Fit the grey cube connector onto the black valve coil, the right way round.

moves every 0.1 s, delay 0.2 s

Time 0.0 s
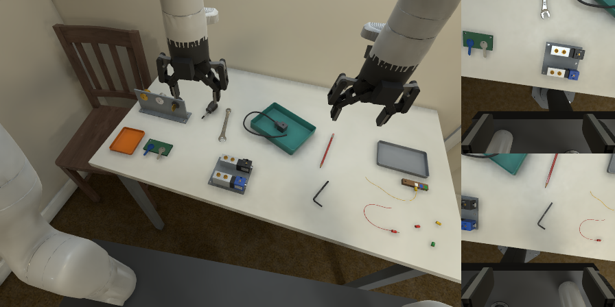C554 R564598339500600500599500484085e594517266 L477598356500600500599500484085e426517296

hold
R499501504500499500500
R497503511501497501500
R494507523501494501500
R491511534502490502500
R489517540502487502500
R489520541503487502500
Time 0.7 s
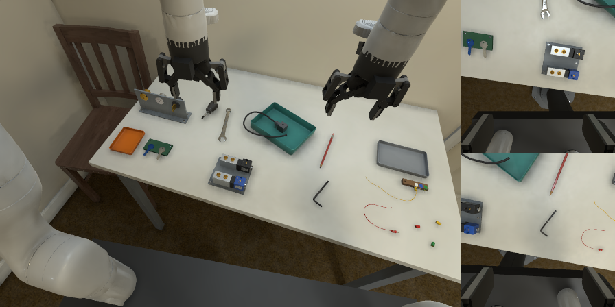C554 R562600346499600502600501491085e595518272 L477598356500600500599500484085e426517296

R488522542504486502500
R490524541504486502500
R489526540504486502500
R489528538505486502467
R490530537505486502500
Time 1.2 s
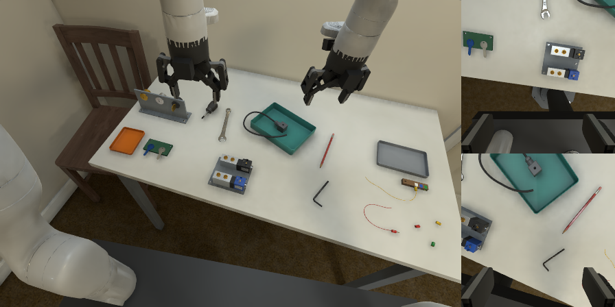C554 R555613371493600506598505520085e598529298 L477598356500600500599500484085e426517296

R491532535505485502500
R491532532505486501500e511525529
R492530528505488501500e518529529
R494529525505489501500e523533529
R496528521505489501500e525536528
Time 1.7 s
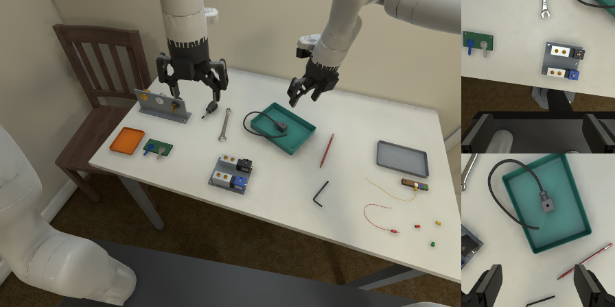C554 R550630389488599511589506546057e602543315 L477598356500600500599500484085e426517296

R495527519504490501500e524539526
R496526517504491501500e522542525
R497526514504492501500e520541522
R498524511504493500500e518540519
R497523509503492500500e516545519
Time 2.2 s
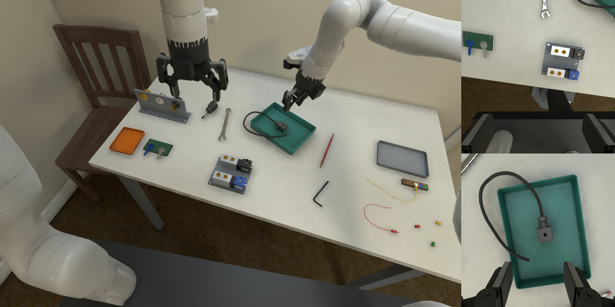C554 R547643399484598515579504561052e612561328 L477598356500600500599500484085e426517296

R497525509503493500500e514549518
R499530508503495500500e512550516
R498532505502496500500e508546513
R498523503501498500500e504528507
R499512501
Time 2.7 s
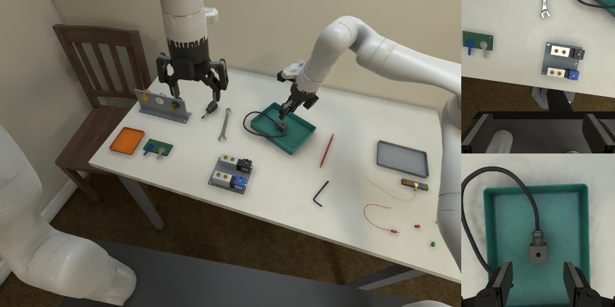C554 R546658404482597518571501571052e620587338 L477598356500600500599500484085e426517296

R499505499
hold
hold
hold
R500505501501499501500
R499511500502499502500
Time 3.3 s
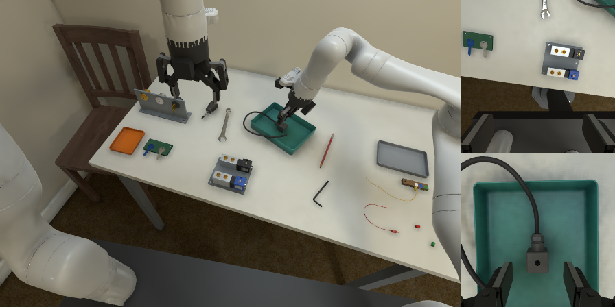C554 R546663404482597518570500571052e621594340 L477598356500600500599500484085e426517296

R500517500501499502500
R500516500501499501500
R500516499
R500514499501500500461
R500510500e503510501
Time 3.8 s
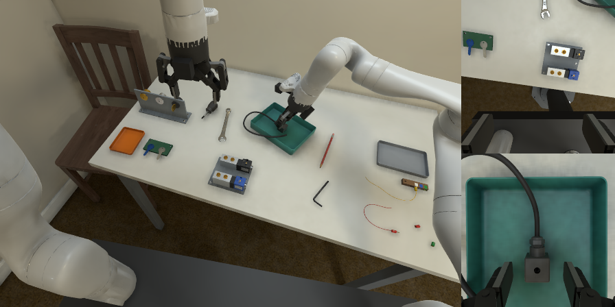C554 R545669404479596520569500573052e624598340 L477598356500600500599500484085e426517296

R500507500e502508501
hold
hold
hold
hold
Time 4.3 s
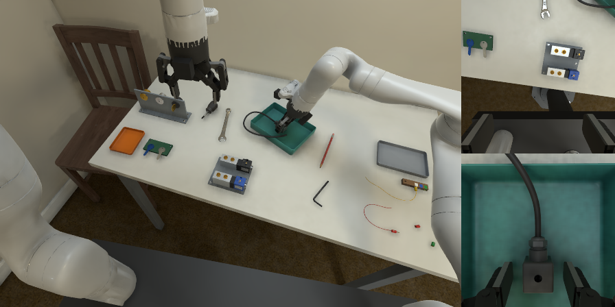C554 R545674404479596520569500573049e625601340 L477598356500600500599500484085e426517296

hold
hold
hold
R500493500 L499500500
R500484500 L498500500
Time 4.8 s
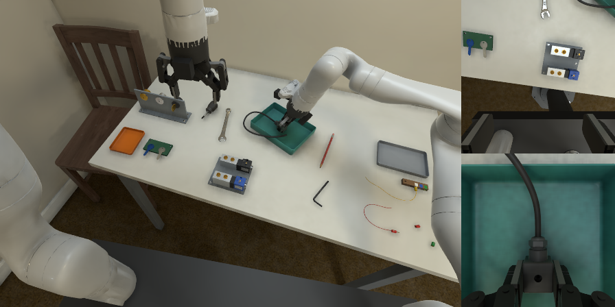C554 R545674404479596520569500573027e625601340 L477598356500600500599500484085e426517296

R499470499 L496500501
R497460496e495478497 L495500501
R494452494500502500500e492473496 L493500501
R491451490499506500500 L492500501
R489456488499512500500e486455489 L491500502
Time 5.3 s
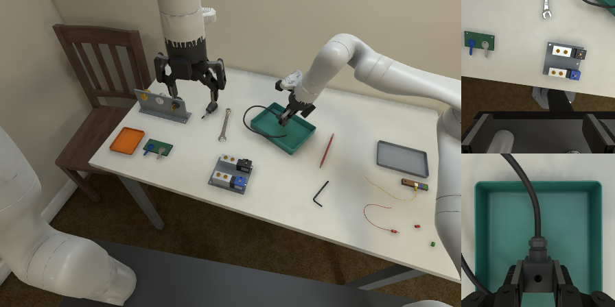C554 R545662403479596521569499572027e624594339 L476599356500600500599500484085e426517295

R488462487499518500500e482445483 L491500502
R489470486499521500500e479446480 L491500501
R490476487500522500500e476450479 L491500501
R491481488500522500500e473455479 L491499501
R490483487499524500500e468457478 L490500502
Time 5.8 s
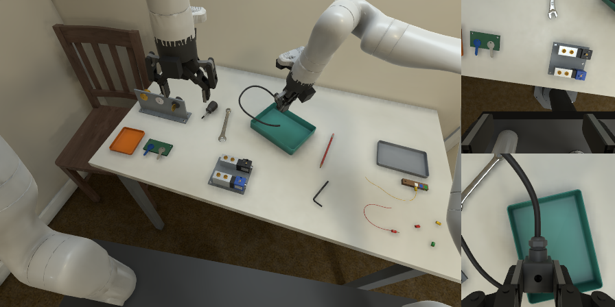C554 R539639397485596525586500552027e615569332 L471599357500600500599500484085e424516294

R489485487499525500500e463460477 L490500502
R489487487500526499500e459464476 L489500502
R489489486500528499500e456469477 L488500502
R488490485500529500500e454475477 L488500502
R489492485499530500500e453481479 L489500502
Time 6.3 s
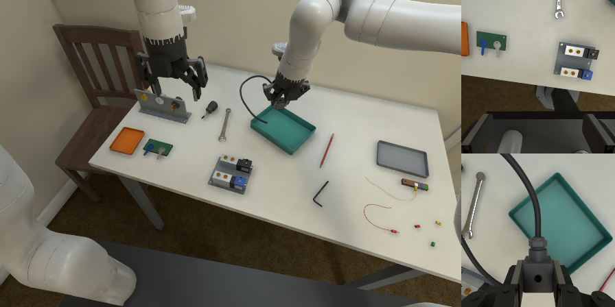C554 R534631389498596528600500507027e597546319 L465598358500600500599500484085e423516291

R489494485499530500500e454486482 L489500502
R488495486500530500500e454492484 L489500502
R488497485500530499500e455496486 L490500502
R489499485500530499500e457500488 L491500502
R489502485500530500500e458503489 L493500502
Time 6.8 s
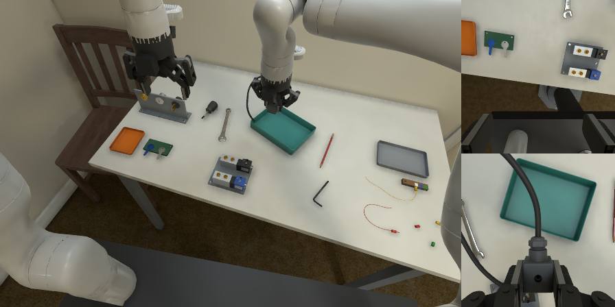C554 R527627381513596524587501451027e572536308 L459598359500600500599500484085e422516290

R489503485500530500500e460506490 L494500501
R488505485499530500500e461509492 L495500501
R488507485499530500500e462512493
R488510485500530499500e463514494 L499500500
R488512485500529499500e465515494
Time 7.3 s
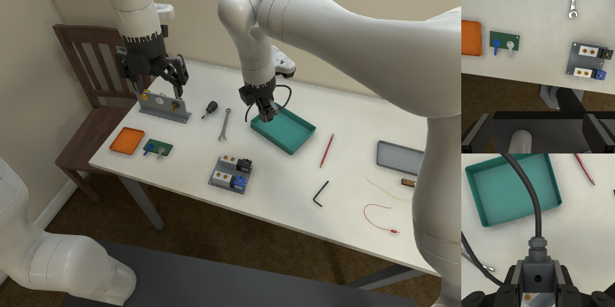C554 R521628372523597512545500411027e550538301 L455598360500600500599500484085e421516289

R487516484500529500500e466516494
R487521484500529500500e468517494
R487529484500526500500e473516495
R488537485500520500500e481514498
R492538489500512500500e491509502
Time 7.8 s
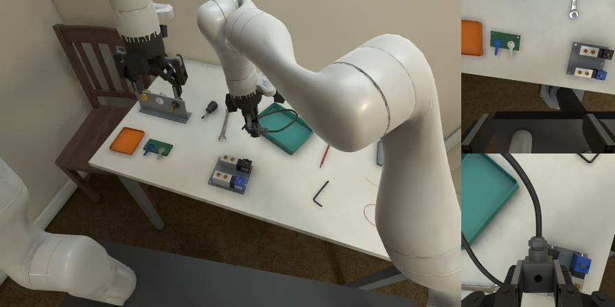C554 R514636364525597498489500401027e531546298 L455598359500600500599500484085e421516289

R495534493500505500500
R498524497
R499515499
R500507500
hold
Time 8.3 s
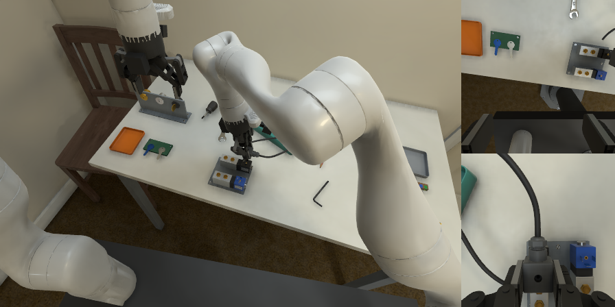C554 R510654358525597492469500405027e524552299 L455598360500600500599500484085e421516289

hold
hold
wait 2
R500504500500500501500
R500508500
R500510500
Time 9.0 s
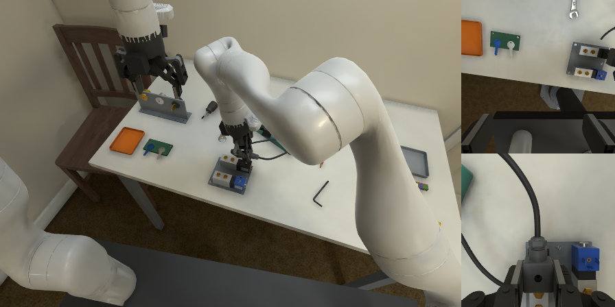C554 R510656358524597492469500405027e524552299 L455598359500600500599500484085e421516289

R499509500
R499507500
R500505500
R500504500
R500504500
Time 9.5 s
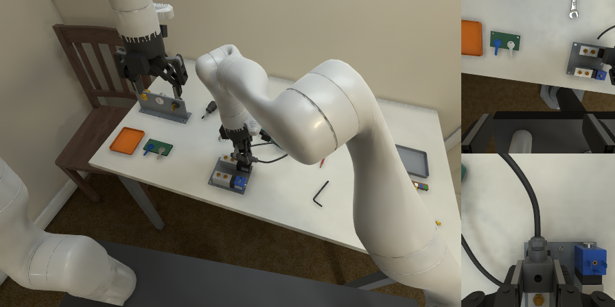C554 R510660358524597492469500405027e523554300 L455598359500600500599500484085e421516289

R500504500
R500504500
hold
R500503500
hold
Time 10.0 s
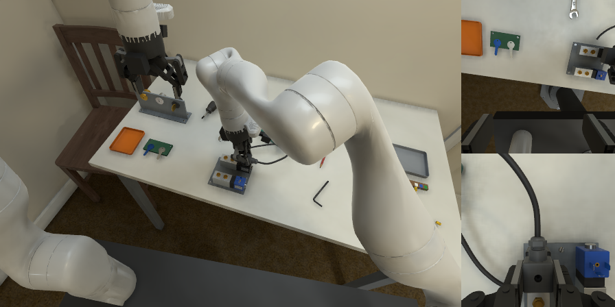C554 R510662358524597492469500405027e523554300 L455598360500600500599500484085e421516289

hold
R500506500
R500510500
R500513500
R500514500
R500516500
R500517500
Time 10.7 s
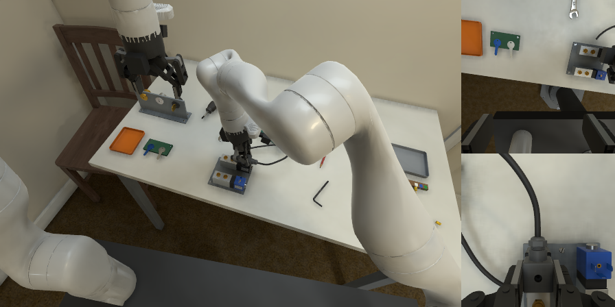C554 R510663358523597492469500405027e523555300 L455598360500600500599500484085e421516289

R500515500
R500513500
R500509500
R500503500
R500500500
R500497500
hold
hold
hold
R500500500
hold
hold
hold
R500500500500500500525
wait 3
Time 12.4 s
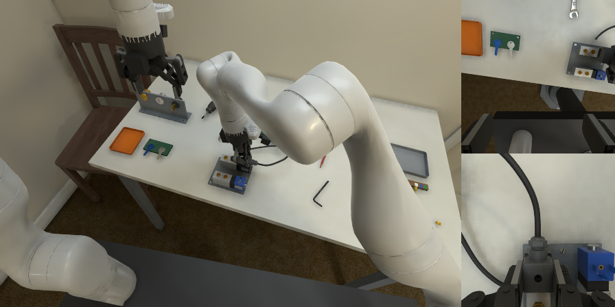C554 R510664358523597492469500405027e523555301 L455598360500600500599500484085e421516289

hold
hold
R500497500
R500488500
R500475501
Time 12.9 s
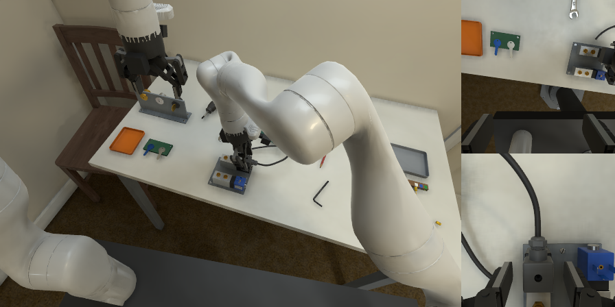C554 R510664358524597492469500405053e523555300 L455598360500600500599500484085e421516289

R499461501
R499453501
R497450501
R497457501
R497470500
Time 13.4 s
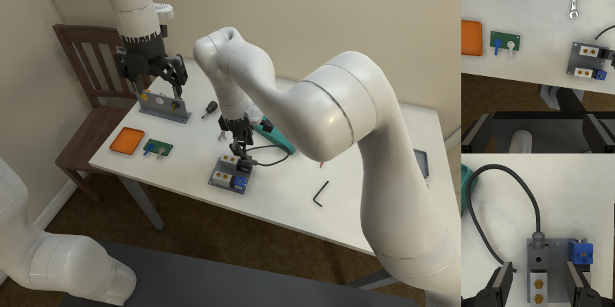C554 R509648359523597493469500405053e527549298 L455598359500600500599500484085e421516289

R498483500
R499494500
hold
hold
hold
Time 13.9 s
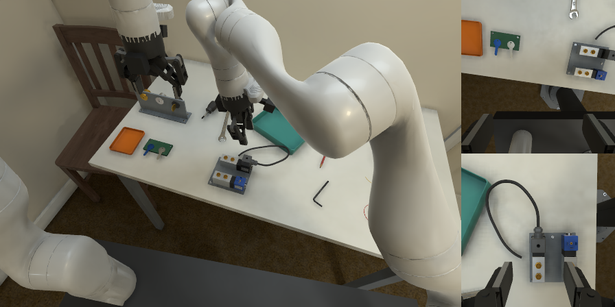C554 R508633359523597493469500405053e529547298 L455598359500600500599500484085e421516289

hold
hold
hold
hold
hold
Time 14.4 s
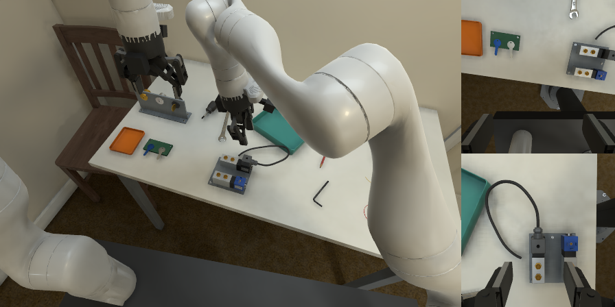C554 R508633359523597492469500405053e529548298 L455598360500600500599500484085e421516289

hold
hold
hold
hold
hold
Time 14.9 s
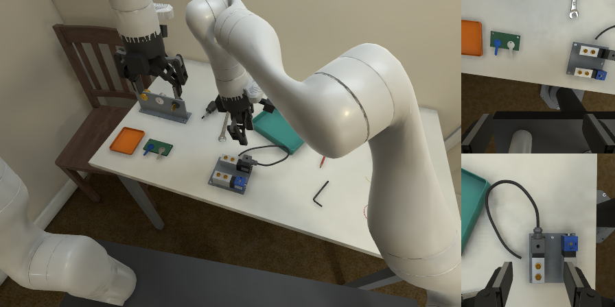C554 R508633359523597492469500405053e529548298 L455598359500600500599500484085e421516289

done
